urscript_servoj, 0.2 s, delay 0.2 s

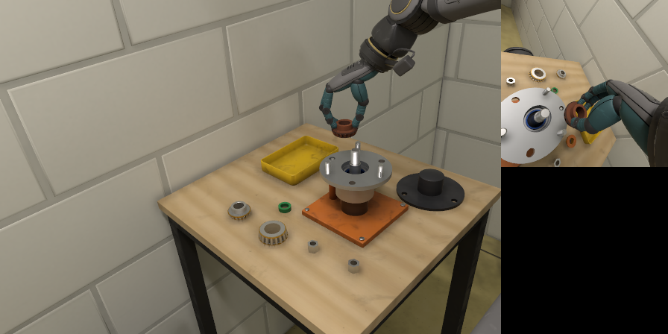R joints -19 2 -28 107 32 45 -55, 490 17 175, -1 0 -100, 87 49 -1, 24, tips 13 21 104, 20 57 105, 5 57 105. Torso joints 449. Base. Camera 67 562 504, 69 -52 -51, -65 -75 -12
servoj([-0.3399, 0.0404, -0.4847, 1.8612, 0.5631, 0.7925, -0.9583])
rq_move(180)
set_thumb([0.013, 0.021, 0.104])
set_index([0.020, 0.057, 0.105])
set_middle([0.005, 0.057, 0.105])
set_torso([0.449])
set_base([0.000, 0.000, 0.0000])

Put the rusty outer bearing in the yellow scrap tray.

servoj([-0.1104, 0.5326, -0.4711, 1.4345, 0.8825, 0.8928, -1.1981])
rq_move(227)
set_thumb([0.015, 0.039, 0.099])
set_index([0.019, 0.048, 0.103])
set_middle([0.005, 0.050, 0.102])
set_base([0.000, 0.000, 0.0001])
